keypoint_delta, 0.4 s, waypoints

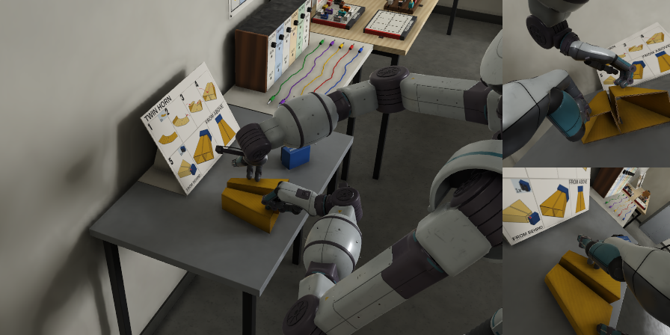R 10 1228 1536, -3 99 -12, 17 13 98, 0, tips 83 118 99, 33 100 130, 7 104 138. L 71 1232 1443, -58 76 29, 77 63 -12, 0, tips 30 -54 100, 26 -61 154, 8 -54 93. Base. Camera 1306, 1 60 80, 100 -1 0

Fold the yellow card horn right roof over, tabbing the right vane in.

R499505499499501498499501498t500499500i500500500m500500500 L498507501502501498502501499t501499500i500500499m500500500 B500500500
